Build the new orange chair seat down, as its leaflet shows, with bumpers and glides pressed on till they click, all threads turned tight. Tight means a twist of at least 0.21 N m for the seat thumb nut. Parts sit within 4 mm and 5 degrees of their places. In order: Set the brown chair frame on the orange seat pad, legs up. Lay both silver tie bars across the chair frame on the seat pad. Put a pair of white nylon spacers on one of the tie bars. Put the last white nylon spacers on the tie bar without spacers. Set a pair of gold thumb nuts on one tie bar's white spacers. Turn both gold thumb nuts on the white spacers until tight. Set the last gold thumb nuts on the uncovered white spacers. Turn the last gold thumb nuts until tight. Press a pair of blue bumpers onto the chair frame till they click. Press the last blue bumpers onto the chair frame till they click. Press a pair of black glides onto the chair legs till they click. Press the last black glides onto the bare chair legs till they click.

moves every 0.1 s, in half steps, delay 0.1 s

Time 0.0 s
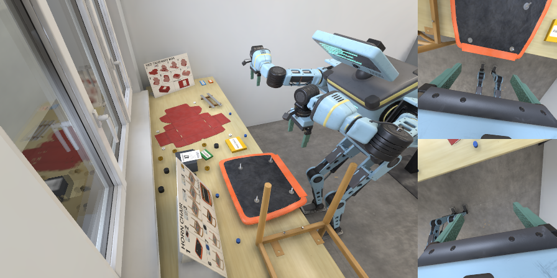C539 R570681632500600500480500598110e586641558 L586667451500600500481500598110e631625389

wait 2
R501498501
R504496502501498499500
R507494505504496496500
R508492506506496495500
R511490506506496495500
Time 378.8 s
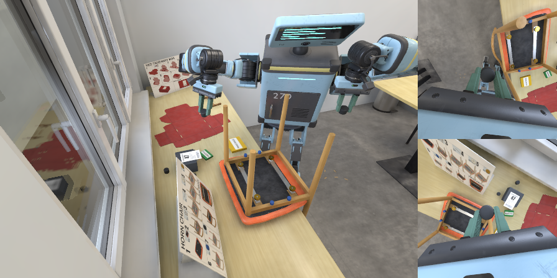C539 R488629452482597484419494558029e467602527 L620626440500600500403500526029e695585454

R612500515512480489500
R612498515512480489500
R612496515512480489500e530476458
R612496515510480491500e534472457
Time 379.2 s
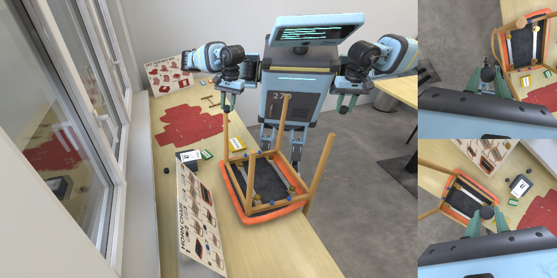C539 R512628456490599490410496544029e471598519 L620626440500600500403500526029e695585454

R607496515510480491500e534478457
R597496513510482491500e535480458
R572502512509486492500
R549496507504490496500
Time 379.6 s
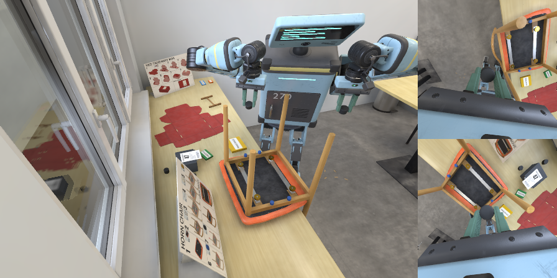C539 R535627460497600498405498530029e479592509 L620627440500600500403500526029e695585453

R524498503503496497500
hold
R500502500
hold
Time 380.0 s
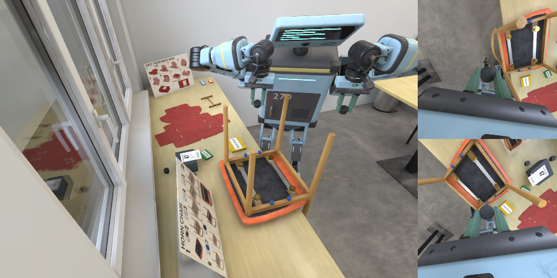C539 R541627461499600500403499526029e482591506 L620626440500600500403500526029e695585453

hold
B500502496
B500506489
B501511482
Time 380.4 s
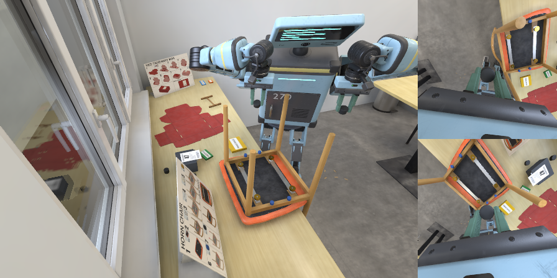C539 R541627461500600500404500527029e482591507 L620626440500600500404500526029e695585453

B502516474
B502520467
B502523461
B503526456
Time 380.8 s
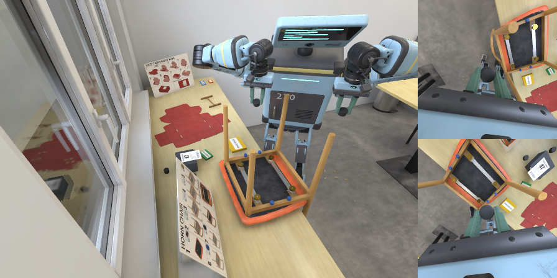C539 R541627464500600500406500535029e485591514 L618626436500600500406500535029e694585444

B503529450
B503532445
B504534442
B505536440
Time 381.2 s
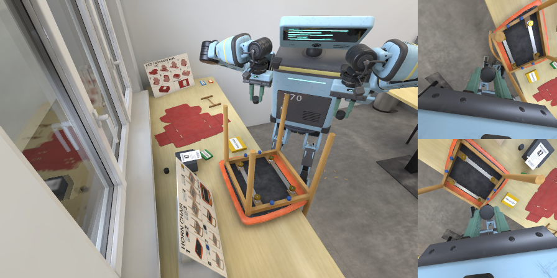C539 R542627470500600500413500549029e494591527 L613626431500600500413500549029e689585428

B505537438
B504537437
B504537437
B505537438
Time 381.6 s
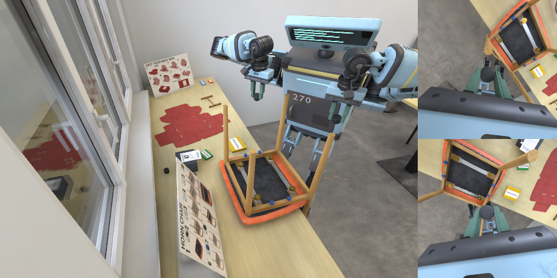C539 R544627477500600500424500565029e507591542 L606626424500600500424500564029e681585407

B505535440
B504533443
B503531447
B503529451
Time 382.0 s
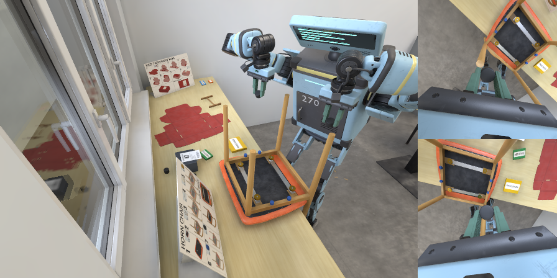C539 R547627483500600500437499577029e523591554 L599627420500600500436500577029e669585389

B503526456
B502522463
B502518469
B501514476
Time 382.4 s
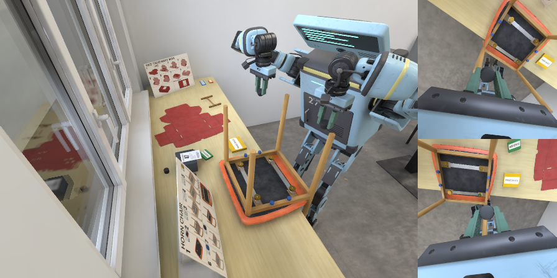C539 R550627486500600501447499585029e536591560 L593627417500600500447500585029e658585378

B501510483
B500505491
hold
hold
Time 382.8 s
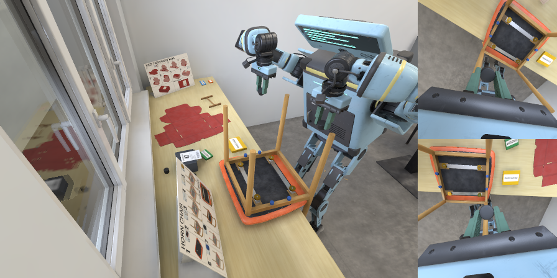C539 R551627488500600501451499587029e541591562 L591626417500600500450500587029e653585374

R475500496495500507500 L504498502498500504500
R448498487490500516500 L511498498495500510500
R422498481487500525500 L519496494492500512500
R404496476484500530500 L522496494490500516500
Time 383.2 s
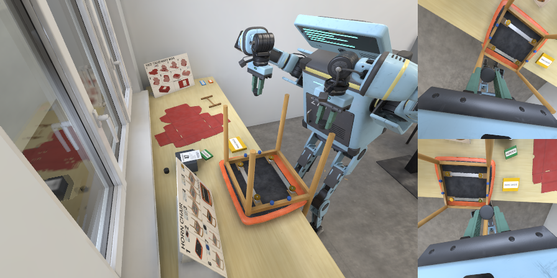C539 R543627486492600496451500587029e541592563 L593626417496600497450500587029e655585373

R392496475481500533500e499506511 L524494494490500519500
R391494476479500534500 L526494493489502521500
R395492475481500533500 L524496494489502518500
R405496477484500530500 L519500497492500512500
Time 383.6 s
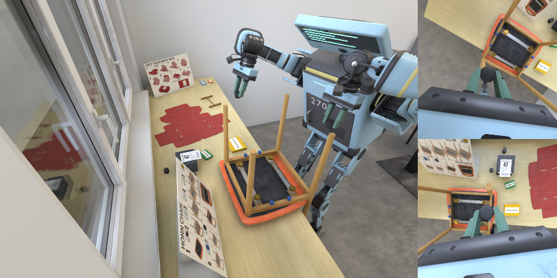C539 R520626481469594483451500587029e540594565 L598625416481598489451500587029e664585371

R432506483487500522500 L510508496497500508500
R460514490491500514500 L504512499498500504500
R483510496 L503510500
hold
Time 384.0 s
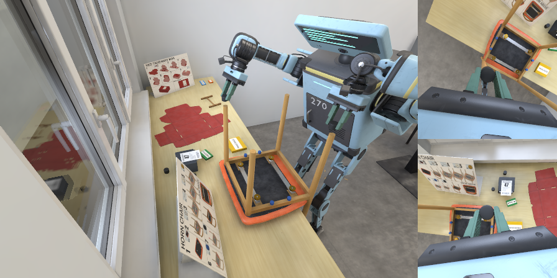C539 R507627477457587475451500587029e539598566 L600627415476596486451500587029e668586369

hold
hold
R501516499 L506514500
R503528497 L511526501
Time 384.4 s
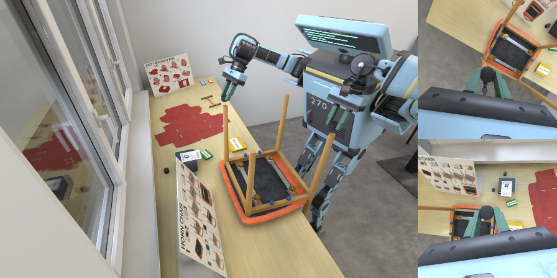C539 R508627477457587475451500587029e539598566 L600627415476596486451500587029e668586369

R503530497e498506504 L510528502
R501522499 L506524500e506504498
R501516501 L503520500
R501512501 L501514501
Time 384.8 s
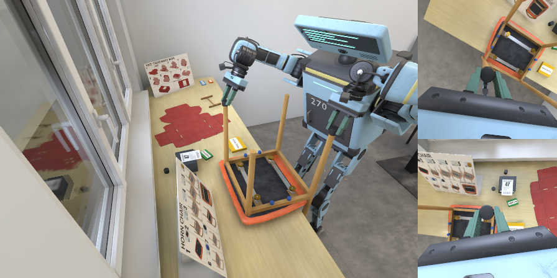C539 R508633477457587475451500587029e538600567 L602633415476596486451500587029e669588368

R500512500 L500514500
R499510499 L499510499
R500506500 L499506499
R500502500 L500502500499500501500
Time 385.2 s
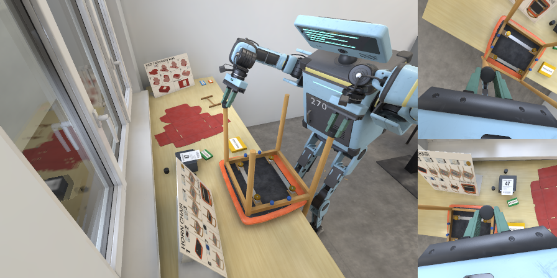C539 R508636477457587475451500587029e538601567 L602636416476596487451500587029e669589368

hold
hold
R499504499
R499508499
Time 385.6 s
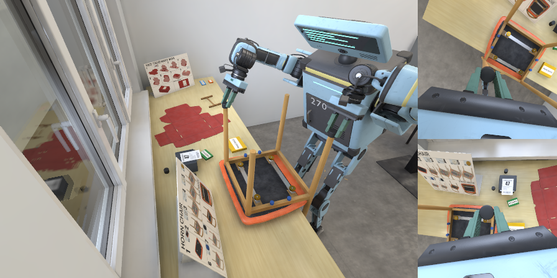C539 R508636477457587475451500587029e538601567 L602636416476596486451500587029e669589368

R499510499
R499510499
hold
hold
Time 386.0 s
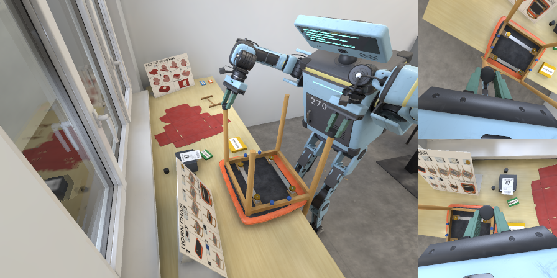C539 R508637477457587475451500587029e538602567 L602636416476596486451500587029e669589368

R499502499500500500514
hold
hold
hold
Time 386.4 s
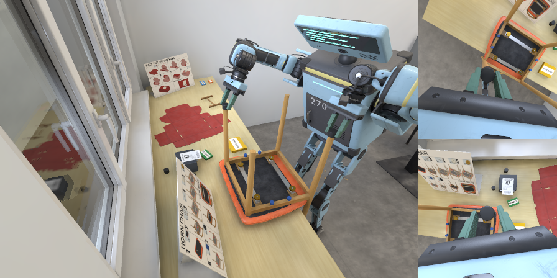C539 R508638477457587475451500587043e538602567 L602636416476596486451500587029e669589368

hold
R501500499503500495500
R501500499505500490500
R500500500506500489500
R500502500508500488500
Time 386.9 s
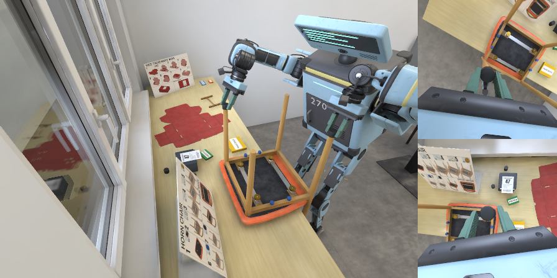C539 R508638477460589477451501587043e537602566 L602636416476596486451500587029e669589368

R500502500508500488500
R500500500507500486500
R500500500507500486500
R500500500506500489500
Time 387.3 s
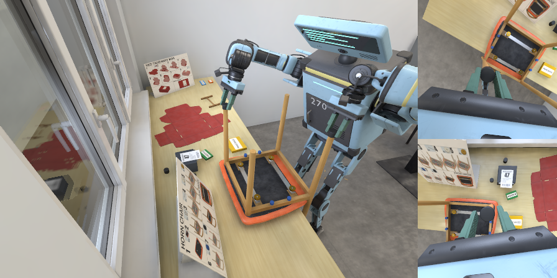C539 R508638477469593482451500587043e537601562 L602636416476596486451500587029e669589368

R500500500506500489500
R503500500508500488500
R500500500508500488500
R500500500508500488500
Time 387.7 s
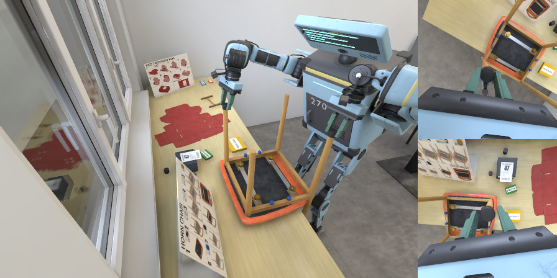C539 R508638477477596487451500587043e537601558 L602636416476596486451500587029e669589368

R500500500507502486500
R500500500505502488500
R500500500506500489500
R501500501508500488500e503490479
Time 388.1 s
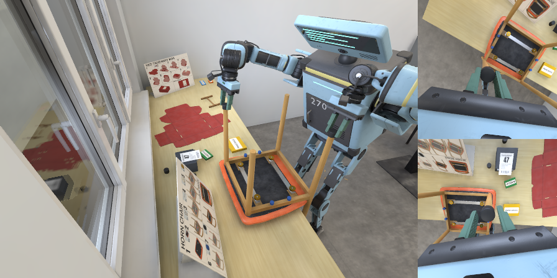C539 R508638477487599492451501587043e536601554 L602636416476596486451500587029e669589368

R501500501508500488500
R500498500506500489500
R500502500506500489500
R500500500505500490500
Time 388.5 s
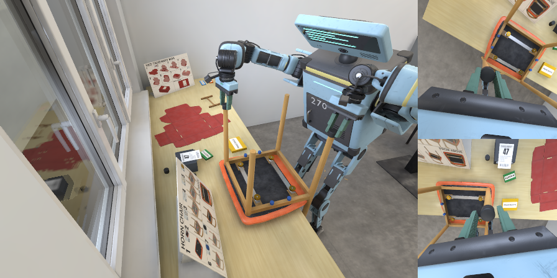C539 R508638477496600498451500587043e537600550 L602636415476596486451500587029e669589368

hold
hold
hold
R500500500500500500460
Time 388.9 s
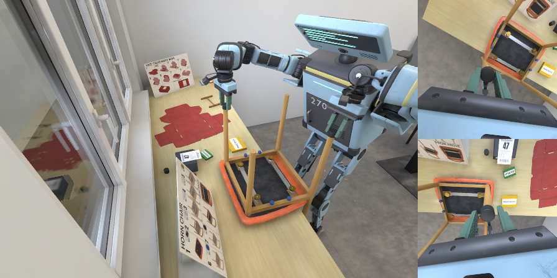C539 R508638477500600500451500587043e537600548 L602636416476596486451500587029e669589368

R500500500500500500460
R500500500500500500463
hold
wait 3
R500506500 L500508500
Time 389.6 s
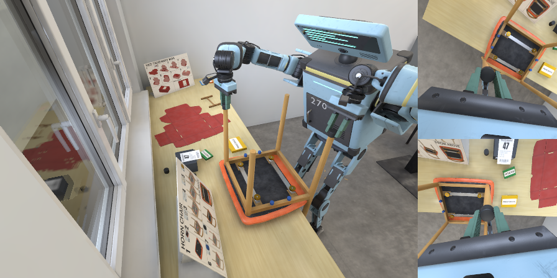C539 R508638477500600500451500587029e537600548 L602636416476596486451500587029e669589368

R500512500 L500516500
R500516500 L500520500
R499522499 L500518500
R499526499 L499522501
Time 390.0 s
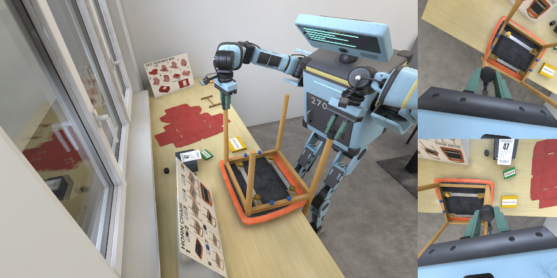C539 R508638477499600499451500587029e537600548 L602638416475596486451500587029e669590368

R500528497 L499528501
hold
hold
R500518497 L499518499
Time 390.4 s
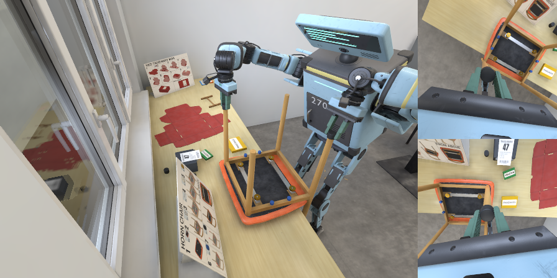C539 R508638477499600499451500587029e537600548 L602638416474595485450500587029e669590367

R500510497 L499510499
R500500497 L500502500
R500494497 L500496500
R500492497 L500494500
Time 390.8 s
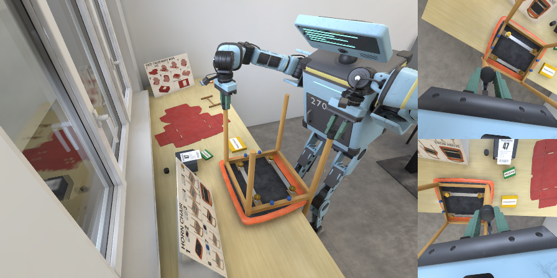C539 R508638477500600500451500587029e536601548 L602638416475596486451500587029e669590367

hold
hold
R500492497500500500515 L500494500500500500515
hold
hold
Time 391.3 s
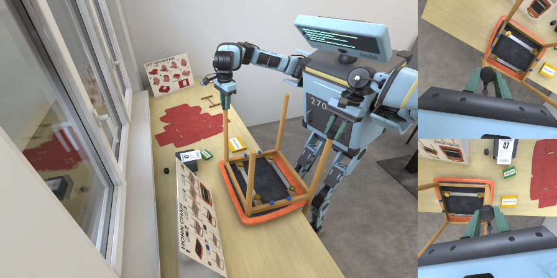C539 R508638477500600500451500587029e537601547 L602637416475596486450500587037e669590367

hold
hold
L497502500
hold
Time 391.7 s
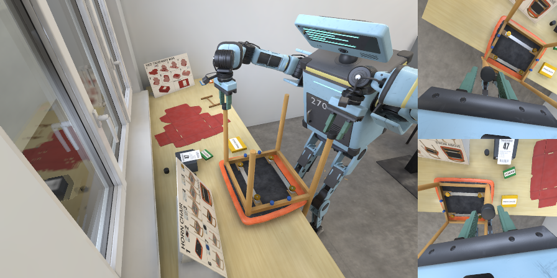C539 R508637477500600500451500587044e537600547 L602637416476596486451500587044e669590367

hold
hold
R500478500 L500486500
R501454501 L500470500
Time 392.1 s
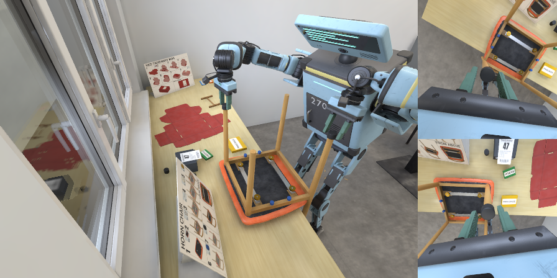C539 R508637477500600500451500587044e537600547 L602637416476596486451500587044e668590368

R514442504 L500456500
R534450508 L500452500501500499500
R564468515e512466535 L491462502505500493500
R592492526 L479476503507500486500
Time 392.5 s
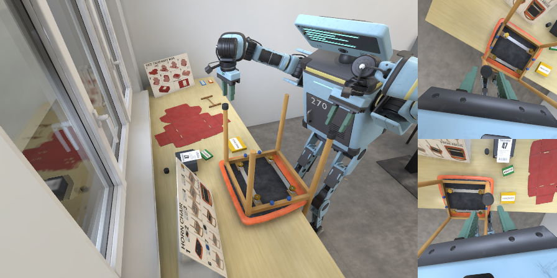C539 R514625478500600500451500587044e538595547 L602627416476596487451500587044e669587369

R606504529e512478559 L469492504510500481500e476492506
R606508529e512484550 L464504505513500478500e452494515
R603504526501498499500e510488542 L467504505511500479500
R595498523 L471502504508500482500
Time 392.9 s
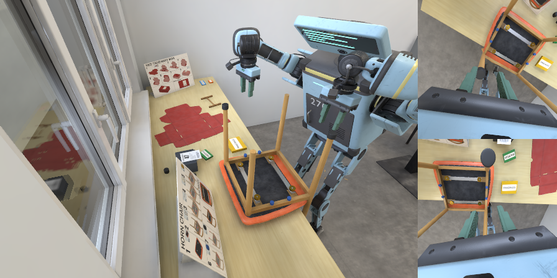C539 R536626485499600500451500587044e541591558 L595626417491599495451500587044e661585372

R574506520 L480508502507500486500
R549504513 L487504501505500493500
R525502504 L494500500502500496500
R508502501 L499500501
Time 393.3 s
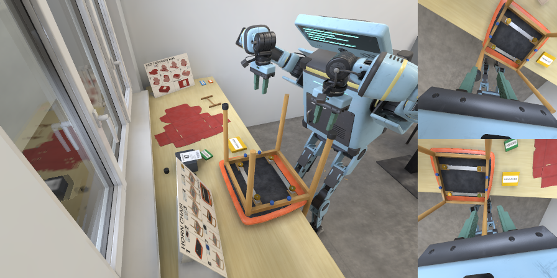C539 R550626488499600500450499587044e543589563 L591626417499600500451500587044e654585374

hold
L500500500
hold
B500498499
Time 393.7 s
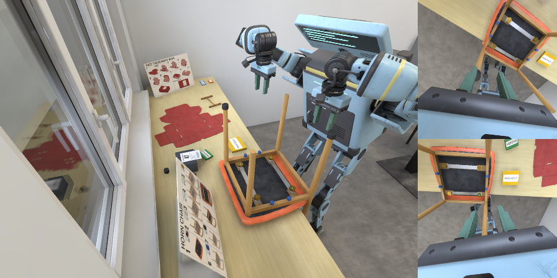C539 R550626488500600500450500587044e543589563 L591626417500600499451501587044e653585374

R500500500 B499495499
B497491500
B496487501
B495483500
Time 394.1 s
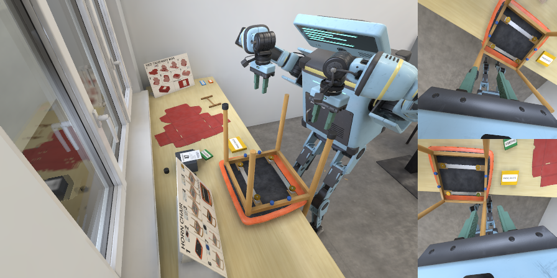C539 R550626491500600501450499587044e542589566 L590627420500600499451500587044e653585376

B494479500
B493476500
B492473500
B492470500
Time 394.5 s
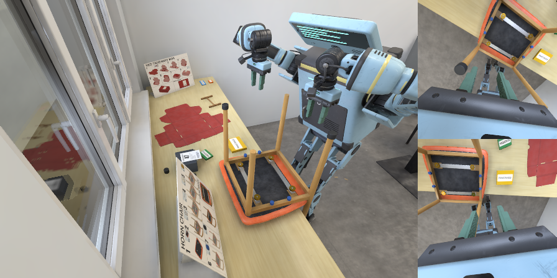C539 R547626501500600501450500587044e540589574 L588626429500600499451500587044e651585385

B491468500
B490466500
B490465500
B490464500
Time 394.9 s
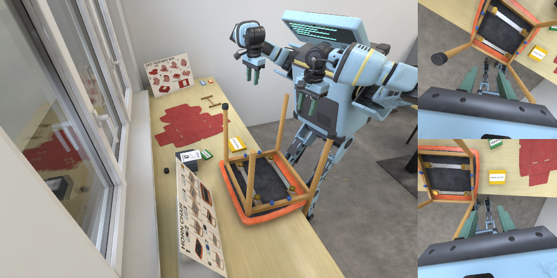C539 R544626513500600501450500587044e536589588 L585627442500600499451501587044e647585399

B490463500
B489462500
B489461500
B489462500
